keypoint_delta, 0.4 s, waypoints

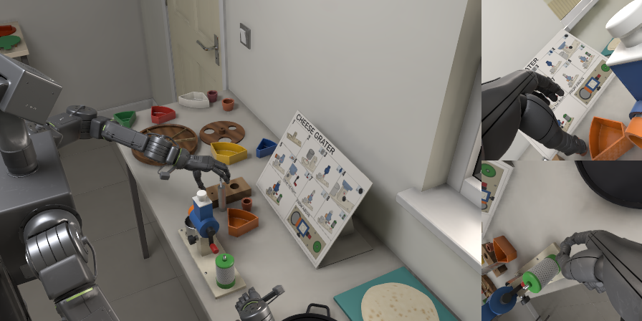R -15 1030 872, -44 1 90, 31 94 14, 0, tips 27 66 80, 24 92 102, 5 33 54, -8 32 49, -18 32 46. L -97 965 1212, 42 91 -1, -91 42 3, 68, tips 13 1 105, 18 -80 106, 3 -80 105, -11 -80 102, -23 -78 91. Base. Camera 1151, -1 59 81, 100 2 0

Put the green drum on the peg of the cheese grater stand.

R500500499501501500502501500t501500501i500500500m500500501r500500500l500500500 L494504504498502499506498501t500501500i500500500m500500500r500500500l499497499 B500500500
